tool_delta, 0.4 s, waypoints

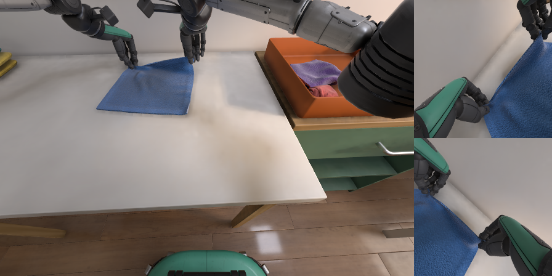R -57 240 504, -2 99 10, -20 -10 98, 0, tips 13 44 124, 22 52 126, 1 51 126, -12 47 122, -27 49 109. L -266 268 526, 2 100 4, -32 4 -95, 0, tips 15 -38 124, 21 -53 126, 5 -52 126, -13 -47 122, -28 -49 109. Base. Head 0 32. Camera 1085, 0 81 59, 100 0 0

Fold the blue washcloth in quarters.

R503490491502500498501t507535480i497478489m503489494 L503511481502501501500t505464481i498520490m500511494r500499500l500500500 B500500500
